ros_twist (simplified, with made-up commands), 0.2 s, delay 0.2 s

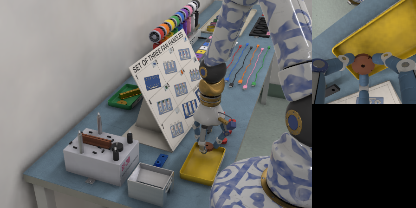R 371 -190 49, 0 0 -100, 77 64 0, 35, tips 0 -27 146, 21 12 146, -22 13 147. Base. Camera -33 666 714, 50 -72 -49, -82 -57 0

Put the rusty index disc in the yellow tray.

twist: {linear: {x: -0.005, y: -0.016, z: -0.054}, angular: {x: 0.00, y: 0.00, z: 0.03}}
gripper: {position: 0.020}
thumb: {thumb_x: 0.000, thumb_y: 0.000, thumb_z: 0.000}
index: {index_x: 0.000, index_y: 0.000, index_z: 0.000}
middle: {middle_x: 0.000, middle_y: 0.000, middle_z: 0.000}
cmd_vel: {linear: {x: 0.000, y: 0.000}, angular: {z: 0.00}}
